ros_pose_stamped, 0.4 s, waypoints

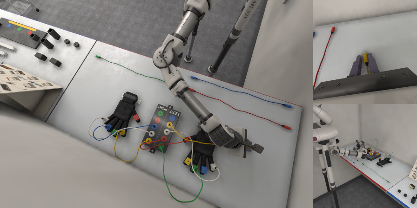R 696 421 865, -22 71 -67, 96 29 0, 20. Base. Camera 873 119 1534, -21 -21 -95, -50 86 -7
pose: {position: {x: 0.6961, y: 0.4214, z: 0.8655}, orientation: {x: -0.543, y: -0.734, z: -0.243, w: 0.328}}
gripper: {position: 0.0202}
base: {forward: 0.0000, left: 0.0000, turn_left: 0.000}

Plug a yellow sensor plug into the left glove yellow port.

pose: {position: {x: 0.6960, y: 0.4215, z: 0.8655}, orientation: {x: -0.543, y: -0.734, z: -0.242, w: 0.328}}
gripper: {position: 0.0002}
